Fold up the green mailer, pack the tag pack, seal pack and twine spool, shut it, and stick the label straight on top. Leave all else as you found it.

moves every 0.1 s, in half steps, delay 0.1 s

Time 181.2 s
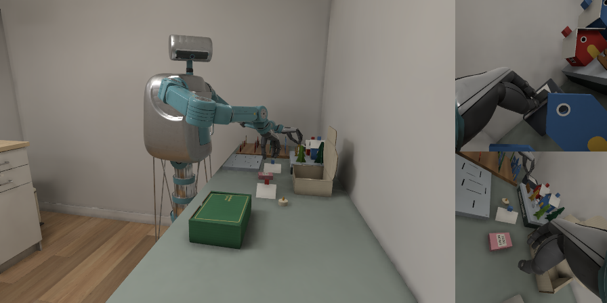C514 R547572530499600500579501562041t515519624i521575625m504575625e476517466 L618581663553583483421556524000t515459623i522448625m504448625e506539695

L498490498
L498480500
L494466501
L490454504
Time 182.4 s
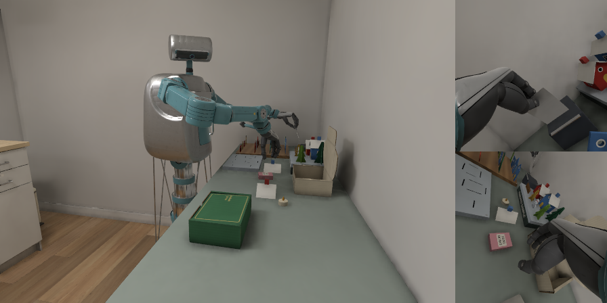C514 R547572530499600500579501562041t515519624i521575625m504575625e476517466 L610555665556581483422558524000t516459623i522448625m504448625e498534705

hold
hold
hold
L499474494498512498500
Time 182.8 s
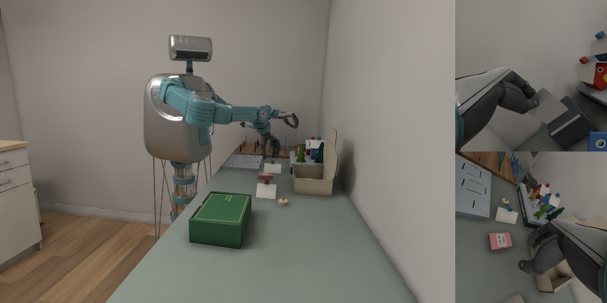C514 R547572530499600500579501562041t515519624i521575625m504575625e476517466 L610555665556581483422558524000t516459623i522448625m504448625e497534705

L495446493495522497500
L489432494493526495500
L481430481491530497500
L470432462491534497500
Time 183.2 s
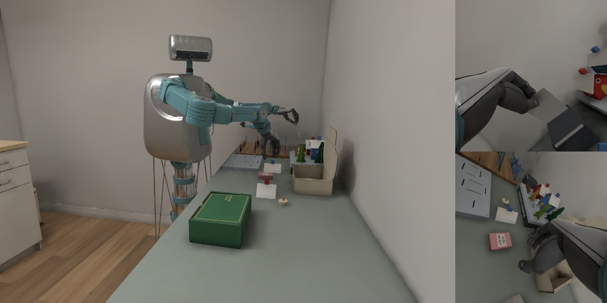C514 R547571530499600500579501562041t515519624i521575625m504575625e476517466 L609546663555579474427561532000t516459623i522448625m504448625e498523709

L457444444491536495500t501488496i498510496m500505497
L449462435491536495500
L446480429491538495500
L446492428491538495500
